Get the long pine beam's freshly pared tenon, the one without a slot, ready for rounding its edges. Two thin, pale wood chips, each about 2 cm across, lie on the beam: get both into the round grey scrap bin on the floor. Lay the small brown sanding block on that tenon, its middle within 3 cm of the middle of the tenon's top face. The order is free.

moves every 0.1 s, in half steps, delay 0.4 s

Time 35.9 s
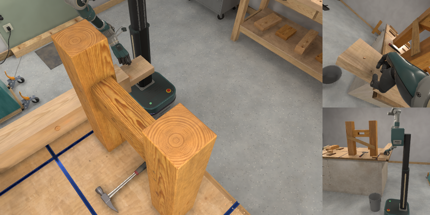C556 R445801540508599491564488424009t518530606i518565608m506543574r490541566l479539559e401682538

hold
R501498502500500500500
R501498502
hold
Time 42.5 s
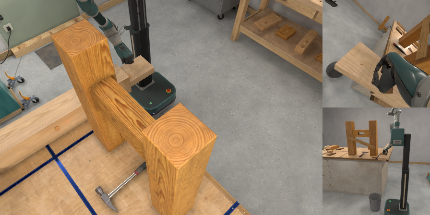C556 R453794536506600495567492426000t517536606i519553607m507543569r490541561l478540556e405674538

R577492486493504488500
R567494489493504490500
R563496490493504490500e429656575
R564498492494504489500e447674586
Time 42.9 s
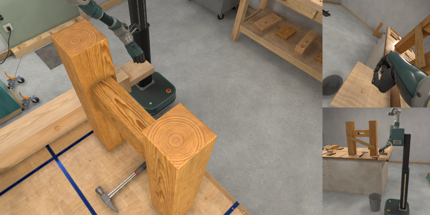C556 R475790531518598488562480424000t517536606i519552607m507543569r490541561l478540556e399688538

R571498494494504489500
R578502493493504488500
R593514500492504486500
R604528508489506483500
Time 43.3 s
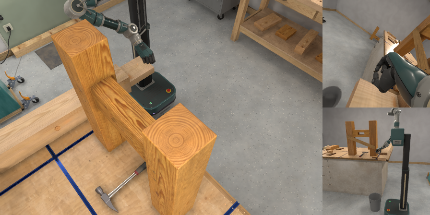C556 R488789528524596484558472423000t517536606i519552607m507543569r490541561l478540556e387717551

R606542527490506480500
R594556541489506478500
R580570555488506481500
R567576562489506483500
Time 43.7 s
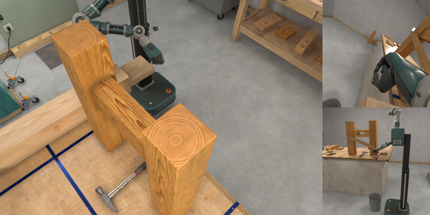C556 R504790527531592479553464423000t517536606i519552607m507543569r490541561l478540556e396749560

R556576563491506484500
R544568557492506486500
R533552543494504489500
R523534530497502492500
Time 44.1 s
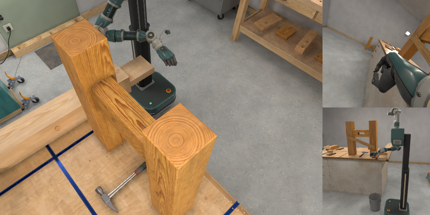C556 R523801534542586470544452424000t517536606i519552607m507543569r490541561l478540556e410772579

R511518514
hold
R501500502
hold
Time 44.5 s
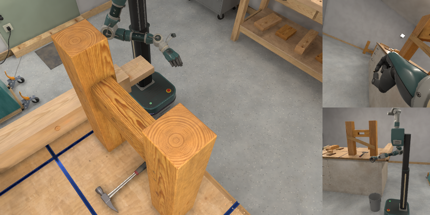C556 R532813544548580465537445425000t517536606i519552607m507543569r490541561l478540556e418779595

hold
R500500503
R498506501e497504492
R498514501e497512492
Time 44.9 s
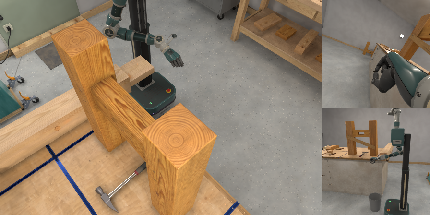C556 R533815545549580465536445425000t517536606i519552607m507543569r490541561l478540556e419780596

R501522502e498522494
R502526503e499528498
R501534502e499536498
R501540502e498542501
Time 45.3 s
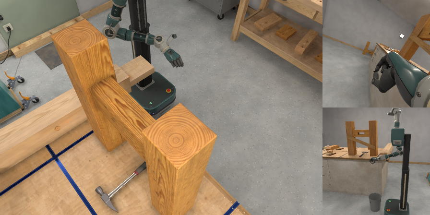C556 R533816545549580465536445425000t517536606i519552607m507543569r490541561l478540556e419781595

R501546502i500499501e498546501
R500552503e500546503
R500556503e501546502
R500554503e501546502
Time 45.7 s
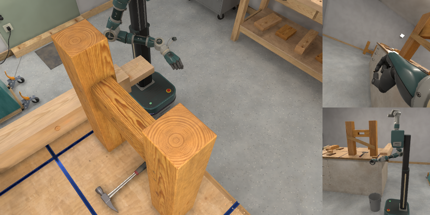C556 R533823545549580465536445425000t517536606i519552607m507543569r490541561l478540556e419788595

R501548502e500546500
R501544502e499546498
R501544502e499546498
R501544502e499546498
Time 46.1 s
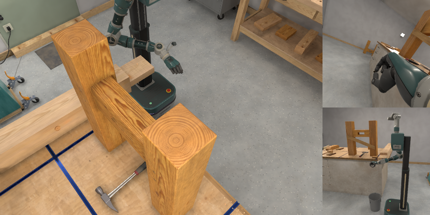C556 R533834545549580465536445425000t517536607i519552608m507543569r490541561l478540556e419797596

R501546502e499546498
R501546502e499546498
R500548503e498546501
R500544503e497546500
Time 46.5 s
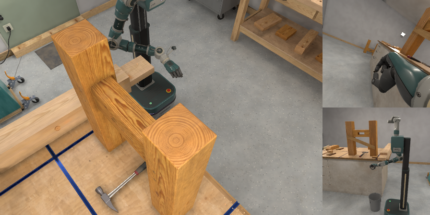C556 R533843545549580465536445425000t517536607i519552608m507543569r490541561l478540556e419806596

R500546503e500546500
R501544502e499544498
R501544502e500544500
R501546502e500544500
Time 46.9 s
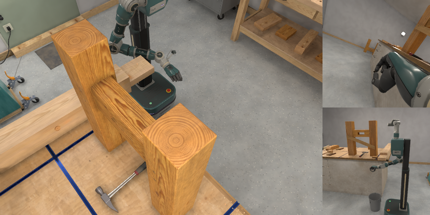C556 R533853545549580465536445425000t517536607i519552608m507543569r490541561l478540556e419816596

R501546502e500544500
R501544502e499544498
R501542502e499544498
R501542502e497544500
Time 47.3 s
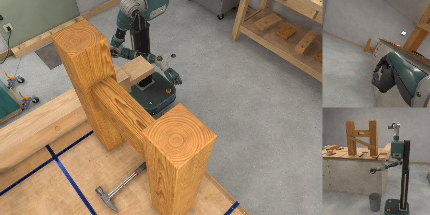C556 R533862545549580465536445425000t517536607i519552608m507543569r490541561l478540556e419825596

R498542501e497544500
R500544503e497544500
R500544503e499544498
R501546502e500544500
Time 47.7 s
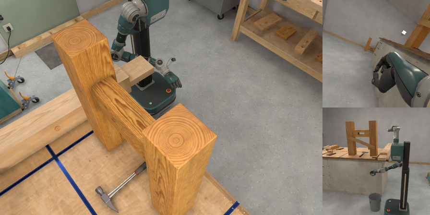C556 R533871545549580465536445425000t517536607i519552608m507543569r490541561l478540556e419834596

R500544500e500544500
R500542500e499544498
R501542502e499544498
R501544502e500544500
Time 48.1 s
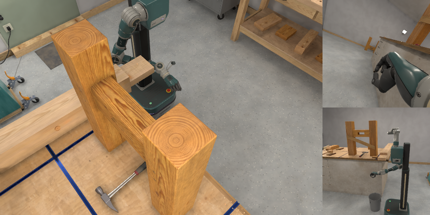C556 R533880545549580465536445425000t517536607i519552608m507543569r490541561l478540556e419843596

R501546502e500544500
R501544502e499544498
R501544502e499544498
R501542502e497544500
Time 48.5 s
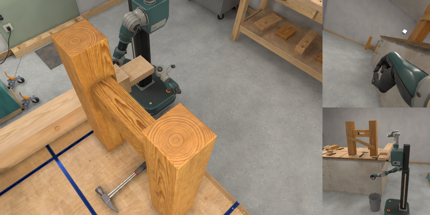C556 R533888545549580465536445425000t517536607i519552608m507543569r490541561l478540556e419851596

R500544503e498544501
R500544503e498544501
R500544500e499544498
R500544500e499544498
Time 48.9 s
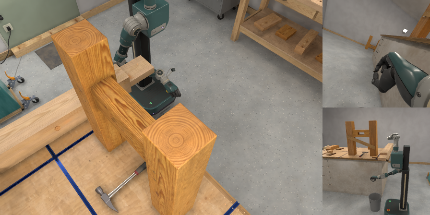C556 R533897545549580465536445425000t517536607i519552608m507543569r490541561l478540556e419860595

R500544500e499544498
R501540502e499544498
R501534502e498544497
R501526502e498536497
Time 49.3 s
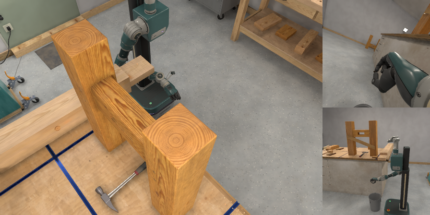C556 R533906545549580465536445425000t517536607i519552608m507543569r490541561l478540556e419869595

R500520503e499524498
R501510502e499512498
hold
hold
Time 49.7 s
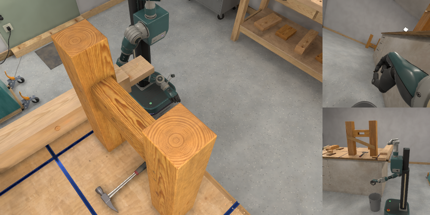C556 R533913545549580465536445425000t517536607i519552608m507543569r490541561l478540556e419878595

hold
R498506501
R490522500501502502500
R480542500502504503500
R469568499502508503500
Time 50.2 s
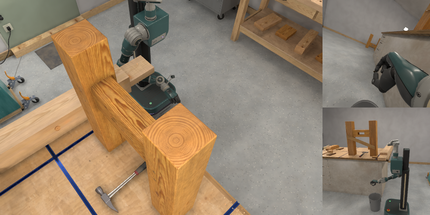C556 R533915545549580465536445425000t517536607i519552608m507543569r490541561l478540556e419879595

R460584497504510505500e497500520
R453594498505510506500e499500516
R455594497503510508500e503502510
R455594497503510508500
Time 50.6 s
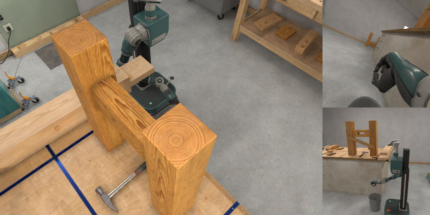C556 R529922544547581464535446423000t517536607i519552608m507543569r490541561l478540556e418879598

R456594498505510506500
R455594497505510506500
R458590497505510506500
R462578496505508506500
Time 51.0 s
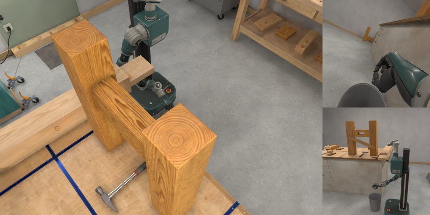C556 R520941544541584464532450420000t517536607i519552608m507543569r490541561l478540556e419880600

R469562499504506505500
R480540497501504504500
R490522500t501502499i500498499
R496510501
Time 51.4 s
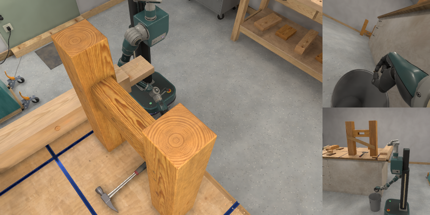C556 R511959543535587464528454416000t517536607i519552608m507543569r490541561l478540556e423881600

hold
hold
hold
R503524498
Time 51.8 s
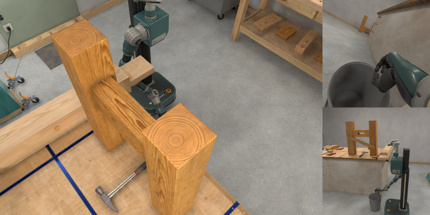C556 R508965542533587464528455415000t517536607i519552608m507543569r490541561l478540556e424882599

R508552494
R510578490
R512586489
R508574491
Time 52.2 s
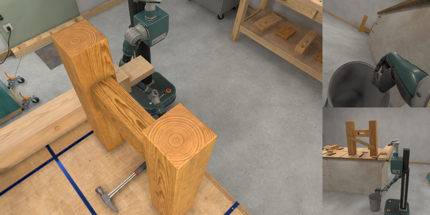C556 R508967542533587464528455415000t518536607i519552608m507543569r490541561l478540556e426882599

R507550492
R500526497
hold
hold
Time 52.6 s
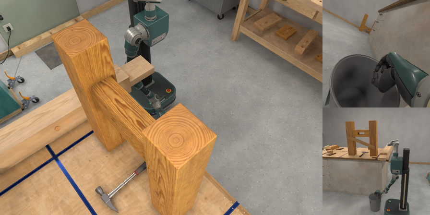C556 R511983540533587464528454415000t518536607i519552607m507543569r490541561l478540556e442886593

R500500500
hold
hold
Rt500501499i500500499
Rt499500500i500499500
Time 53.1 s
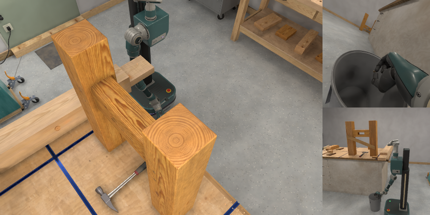C556 R511986540533587464528455415000t518536607i519552607m507543569r490541561l478540556e447886591

Rt500499500i500501500
Rt500498500i499502500
Rt501497500i500503500
Rt500496500i499506500m500500501r500500501l500500501
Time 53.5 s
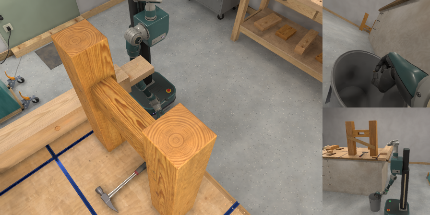C556 R511986539533587464528455415000t518536607i519552607m507543569r490541561l478540556e447886591

Rt500494500i499510501m500500502r500500502
Rt500496500l501499503
Rt500499499i499505500m500500502r500500502
Rt500501500m500500503r500500502
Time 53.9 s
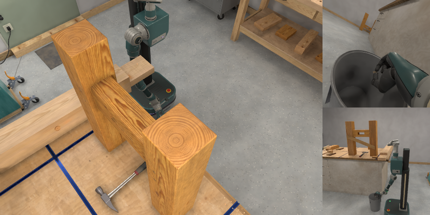C556 R511986539533587464528455415001t518533607i519554607m507543569r490541561l478540556e447886591

Rt500501500r500500502
Rl500500501
hold
hold
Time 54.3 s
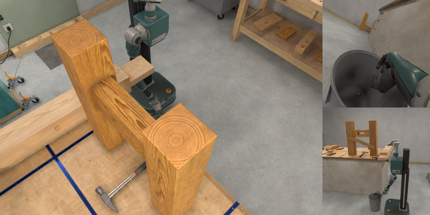C556 R511986540533587464528455415010t518529606i518564608m507543572r490540564l479539559e447886591

hold
hold
hold
R500498500
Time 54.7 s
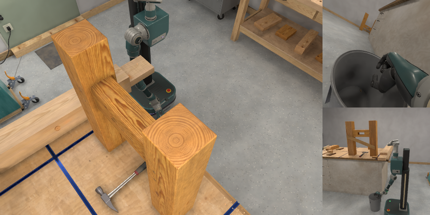C556 R511986539533587464528455415009t518530607i518564608m507543574r490540566l478539560e447886591

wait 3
R498478501
R500452500500498500500
R501422502503494500500
R507404502503492500500
R515396506500490500500
R527396512500490500500
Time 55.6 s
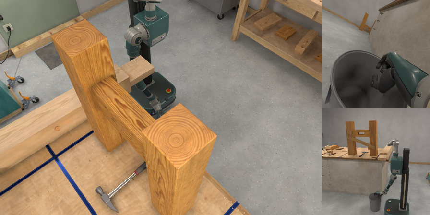C556 R511983539533587464528455415009t518530607i518564608m507543574r490540566l478539560e441885593

R537400519500490500500
R544404522502490499500
R545406523502490499500e480492503
R547408522500492500500e486494491
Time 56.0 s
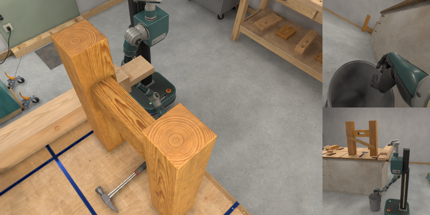C556 R512965540534588467533456416009t518530607i518564608m507543574r490540566l478539560e425882598

R544414524500492500500e492496486
R540424520500492500500
R531442517501494502500
R523460510501496502500
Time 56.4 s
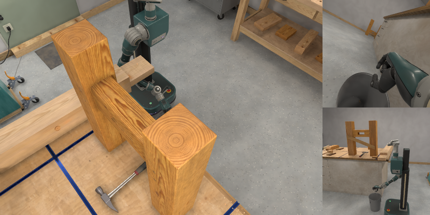C556 R521945545536589471538457418009t518530607i518564608m507543574r490540566l478539560e420880600

R512478506
hold
hold
hold
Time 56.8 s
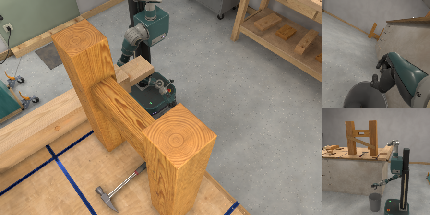C556 R528931549537589473542458419009t518530607i518564608m507543574r490540566l478539560e420880597

hold
R501494502e499492498
R501486502e499486498
R501478502e499478498
R500474500e499472498
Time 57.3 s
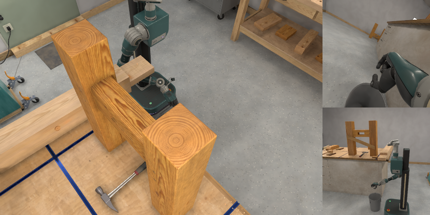C556 R529930549537589473543458420009t518530607i518564608m507543574r490540566l478539560e420880597

R500466500e499464498
R500460500e500458500
R501454502e498454501
R501448502e497452500
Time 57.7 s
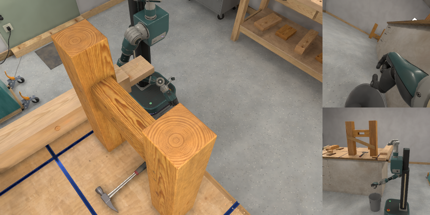C556 R529926549537589473543458420009t518530607i518564608m507543574r490540566l478539560e420876597

R501442502e496452498
R500444503e496452498
R500452503e497454500
R500456500e498456501
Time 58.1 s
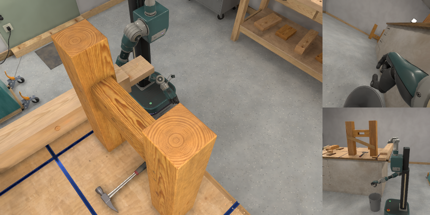C556 R529918549537589473543458420009t518530607i518564608m507543574r490540566l478539560e420868597

R500456500e500456500
R501454502e499454498
R501454502e499454498
R500456500e500454500
